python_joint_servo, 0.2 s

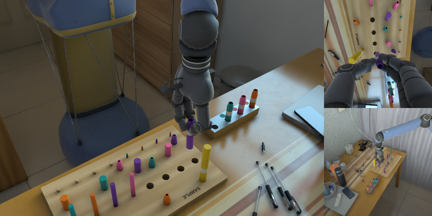R joints 114 15 -124 74 -69 31 -27, 925 -89 155, -2 3 -100, -99 10 2, 4, tips 0 -15 175, 15 10 177, -15 14 178. Torso joints 551. Base. Camera 1369 -461 686, -65 42 -64, 54 84 0
arm.servo_j([1.993, 0.258, -2.166, 1.289, -1.207, 0.549, -0.464])
arm.gripper.move(0.004)
arm.move_thumb(0.000, -0.015, 0.175)
arm.move_index(0.015, 0.010, 0.177)
arm.move_middle(-0.015, 0.014, 0.178)
torso.move(0.551)
base.move(0.000, 0.000, 0.000)

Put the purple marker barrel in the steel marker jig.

arm.servo_j([1.994, 0.270, -2.105, 1.378, -1.169, 0.493, -0.414])
arm.gripper.move(0.000)
arm.move_thumb(0.000, -0.001, 0.169)
arm.move_index(0.015, 0.001, 0.173)
arm.move_middle(-0.015, 0.001, 0.172)
